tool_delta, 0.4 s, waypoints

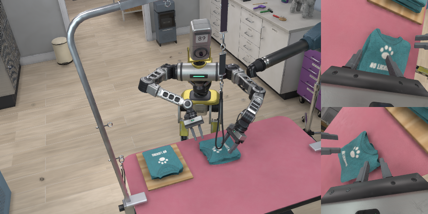R 130 1231 1433, 25 71 -66, -95 31 -2, 30. L 272 1210 1320, -52 84 -14, -36 -7 93, 68. Base. Camera 2189, -4 57 82, 100 8 0

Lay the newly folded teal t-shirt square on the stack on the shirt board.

R501484494479498525504 L515492512501509492494 B500500500
